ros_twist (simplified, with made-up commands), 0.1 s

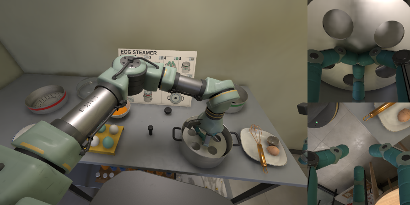R 351 -348 217, 0 0 -100, 41 -91 0, 36, tips 0 -26 146, 22 13 147, -22 13 147. L 447 -112 62, -3 -3 -100, 54 84 -4, 0, tips 0 6 131, 8 -5 132, -8 -5 132. Base. Head 14 44. Camera 106 17 566, 69 17 -70, 24 -97 0

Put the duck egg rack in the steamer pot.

right_twist: {linear: {x: 0.000, y: 0.000, z: 0.000}, angular: {x: 0.00, y: 0.00, z: 0.00}}
right_gripper: {position: 0.035}
right_thumb: {thumb_x: 0.000, thumb_y: 0.000, thumb_z: 0.000}
right_index: {index_x: 0.000, index_y: 0.000, index_z: 0.000}
right_middle: {middle_x: 0.000, middle_y: 0.000, middle_z: 0.000}
left_twist: {linear: {x: -0.002, y: -0.010, z: -0.081}, angular: {x: 0.00, y: 0.00, z: 0.00}}
left_gripper: {position: 0.008}
left_thumb: {thumb_x: 0.000, thumb_y: 0.000, thumb_z: 0.000}
left_index: {index_x: 0.000, index_y: 0.000, index_z: 0.000}
left_middle: {middle_x: 0.000, middle_y: 0.000, middle_z: 0.000}
cmd_vel: {linear: {x: 0.000, y: 0.000}, angular: {z: 0.00}}
head: {pan: 0.00, tilt: 0.00}
